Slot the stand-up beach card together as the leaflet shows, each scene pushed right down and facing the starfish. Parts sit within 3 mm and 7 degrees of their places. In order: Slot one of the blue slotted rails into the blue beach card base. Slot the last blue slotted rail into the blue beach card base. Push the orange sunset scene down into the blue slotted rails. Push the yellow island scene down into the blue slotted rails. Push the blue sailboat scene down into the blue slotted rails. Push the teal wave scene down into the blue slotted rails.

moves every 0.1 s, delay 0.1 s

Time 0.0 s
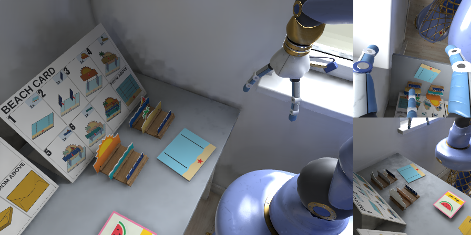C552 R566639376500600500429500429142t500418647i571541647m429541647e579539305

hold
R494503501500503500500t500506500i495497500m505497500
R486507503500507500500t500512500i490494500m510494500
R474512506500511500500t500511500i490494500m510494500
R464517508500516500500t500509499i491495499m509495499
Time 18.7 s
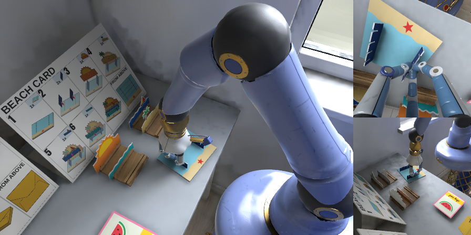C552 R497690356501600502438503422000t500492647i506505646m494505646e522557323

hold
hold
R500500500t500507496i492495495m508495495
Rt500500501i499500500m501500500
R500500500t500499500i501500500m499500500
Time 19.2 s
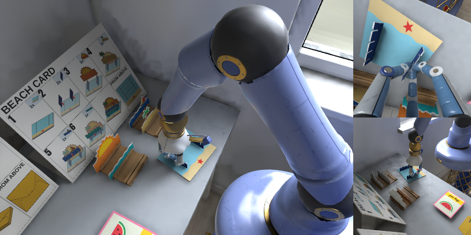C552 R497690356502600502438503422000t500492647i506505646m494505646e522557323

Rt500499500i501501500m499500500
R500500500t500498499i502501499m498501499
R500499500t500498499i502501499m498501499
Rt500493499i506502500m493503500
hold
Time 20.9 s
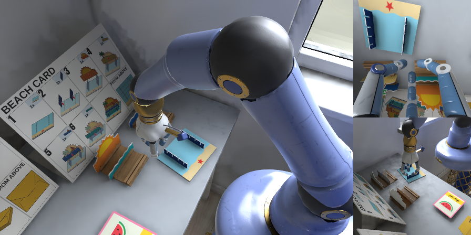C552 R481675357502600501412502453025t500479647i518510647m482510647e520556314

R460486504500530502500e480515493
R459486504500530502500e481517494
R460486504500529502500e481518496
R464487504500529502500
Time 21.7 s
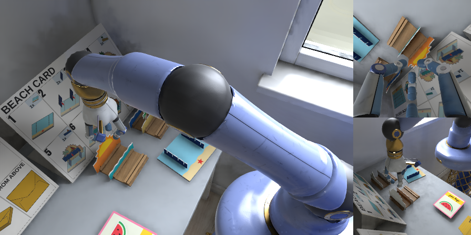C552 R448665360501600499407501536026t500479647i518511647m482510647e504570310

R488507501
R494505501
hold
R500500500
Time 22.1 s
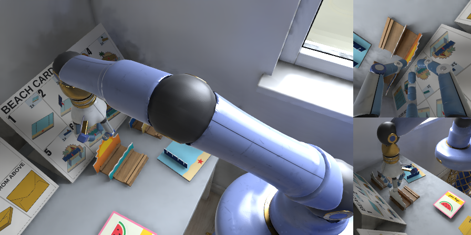C552 R443666361501600499411501546026t500479647i518511647m482510647e501575311

hold
R500501500
R501506499
R502512498
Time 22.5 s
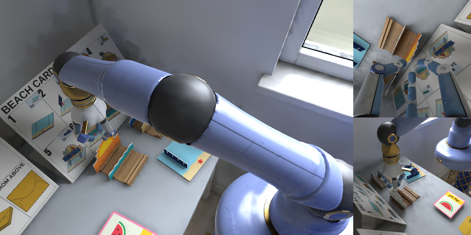C552 R442666361500600499411500546026t500479647i518511647m482510647e501575311

R502518498
R502520500t500503500i497498500m503499500
R501518500t500502499i497498499m503499499
R501513500t500506497i492495496m508495496
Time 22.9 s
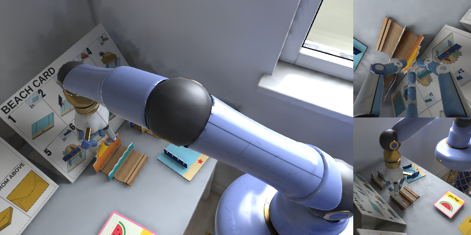C552 R443673360500600499411501546025t500480647i518510647m482510647e500577311

R500507500t500501500i499500500m501500500
R500502500t500504499i495497498m505497498
Rt500507498i491495496m509495496
Rt500502501i499499501m501499501
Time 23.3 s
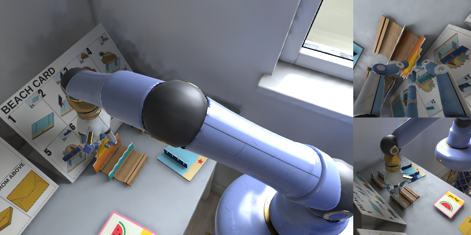C552 R443677360500600499411500546016t500483645i513508645m487508645e499579312

Rt500501502i500500503m500500503
Rt500495502i502501503m498501503
Ri498499501m502499501
Ri496498500m504498500
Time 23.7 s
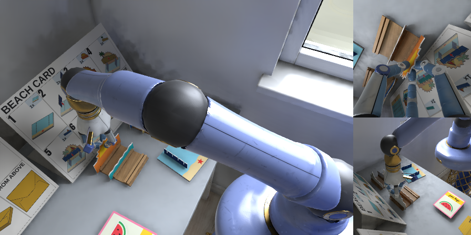C552 R443677360500600499411500546010t500486646i511506647m489506646e499579312

Ri496498500m504498500
Ri496497500m504498500
Ri496497500m504497500
Rt500504499i494497497m505497497
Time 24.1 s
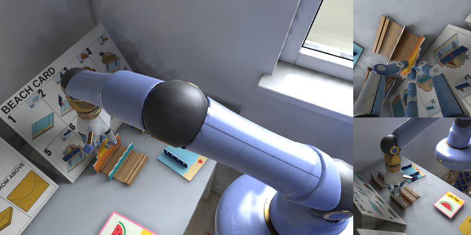C552 R443677360500600499411500546007t500483646i507504647m493504647e499579312

Rt500502500i497499499m503499499
Rt500504500m503499499
Rt500503501i497500500
Rt500504501
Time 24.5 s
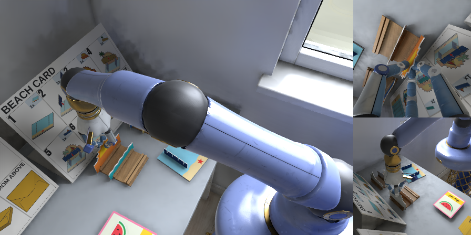C552 R443677360500600499411500546003t500485646i506502647m493503647e499579312

Rt500502499i494498497m505498497
Rt500506496i488494493m512494493
Rt500510493i483491488m517491488
Rt500511494i482491488m518491488
R500498500i482491488m518491488
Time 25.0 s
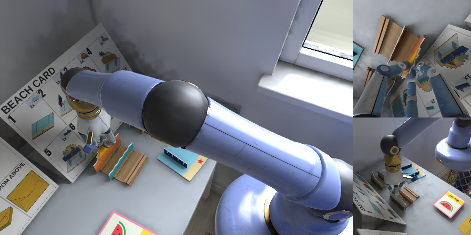C552 R443677360500600499411500546000t500488646i505502647m494502647e499579312

R501488500e502496496
R504477500
R518472503500502500500
R535472507499503500500
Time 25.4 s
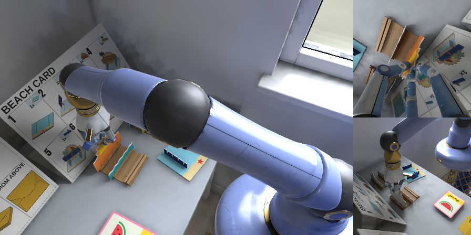C552 R444672360500600499411500546000t500488645i505501647m494501646e500576311

R547480509499505499500
R553489511499506499500
R554494511499506499500
R555495511499506498500e522480501
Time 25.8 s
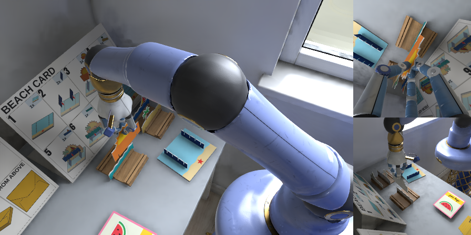C552 R462663364500600499414500551000t500488645i505501647m494501646e511564310

R556496511499506498500e521483501
R555497510499506498500
R552502510499505498500
R545508509499504499500
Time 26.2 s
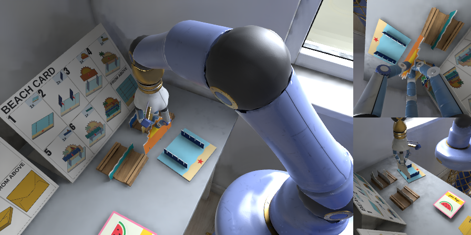C552 R485661368500600497419502559000t500488645i505501647m494501646e521555311

R527514506
R509516502500501499500
R501511500
hold
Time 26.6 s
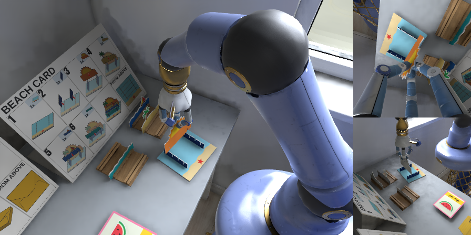C552 R497667371501600497421503562000t500488645i505501647m494501646e524554314

hold
hold
R497500500503500502500
R496501501506499505500
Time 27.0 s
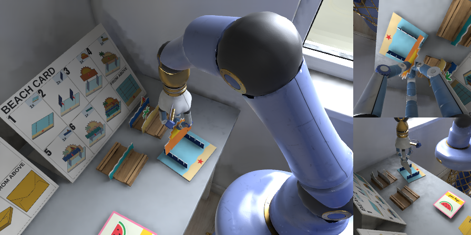C552 R497668371501600497422503562000t500488645i505501647m494501646e523554314

R497502500
R499504500
R500508500
R501511500
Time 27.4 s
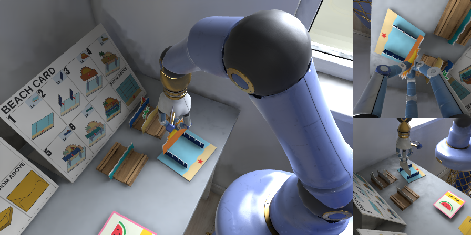C552 R496669371497600502421496561000t500488645i505501647m494501646e525553313

R501510500
R500509500
R500508500
R500508500500500501500
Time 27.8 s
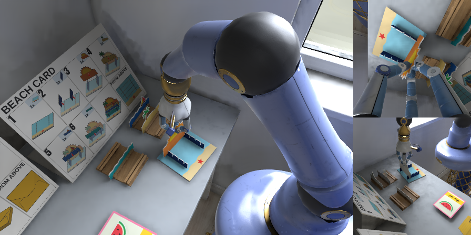C552 R496673371497600502421496561000t500488645i505501647m494501646e522555315

R500507500e495504500
R500505500e495504499
R500503499e498501500
Re500500501
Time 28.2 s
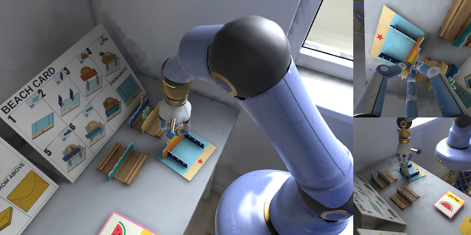C552 R496676371496600502421496561000t500488645i505501647m494501646e521556316

R500501500
hold
Rt500508496i486493491m514494491
Rt500503499i495498498m505498498
R500500500t500499500i501500500m499500500
Rt500499500i501501500m499501500
Rt500498499i502501499m498501499
R500499500t500498499i502501499
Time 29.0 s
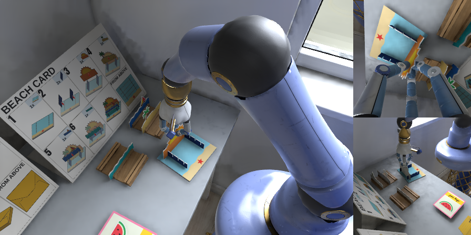C552 R496676371496600502421496561003t500487646i507502647m493502647e521556316

Rt500494500i505503500m495503500
Rt500494501i507505500m493505500
Rt500496501
Rt500500501m497503500
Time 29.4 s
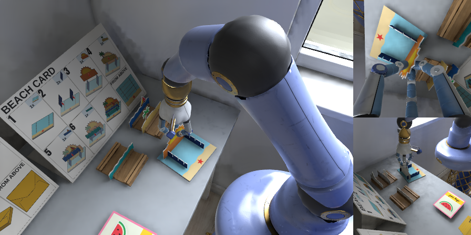C552 R496676371496600502421496561012t500481646i511505647m489505646e521556316

Rt500503500
R500498500t500503500
R500489499t500502500
R500478500
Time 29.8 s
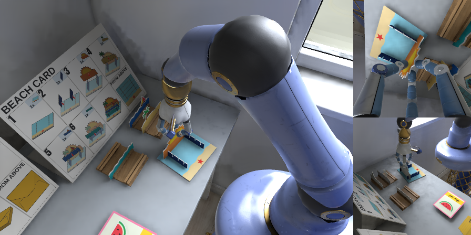C552 R496676371496600502421496561017t500483646i514508647m486508646e521556316

R497465503
R492458506501500499500t500497500i503502500m497502500
R486468510504498496500t500496500i504503500m496503500
R480482513508496493500
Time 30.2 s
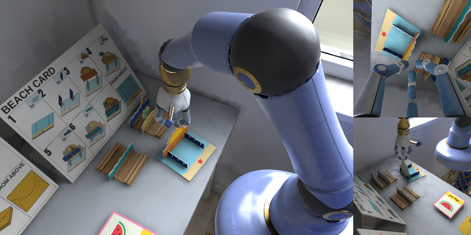C552 R495662372496600503421495561018t500483646i515508647m486508646e527551312

R474494517512494490500
R471501519514493489500
R470505519514493490500
R471508519514494490500e465531488
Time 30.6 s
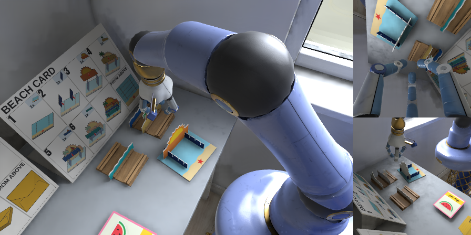C552 R485658379509598518416497554026t500479646i518511647m482511646e518557307

R474509518512494491500e468532489
R477510515510495493500
R484512511507497496500
R491513506
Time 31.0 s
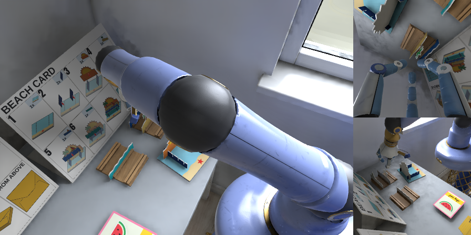C552 R474662387519592535412501547026t500479646i518511647m482511646e504570304

R497508503
R500503501
hold
hold
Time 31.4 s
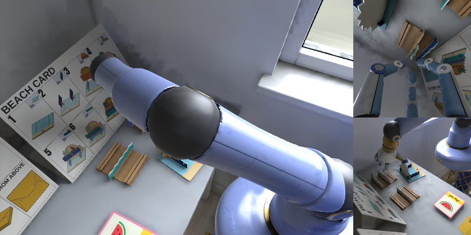C552 R472666389520590538411501546026t500479646i518511647m482511646e501574304

R500506500499500501500
R500514500498499501500
R501519501
R501520500t500502500i498498500m502499500
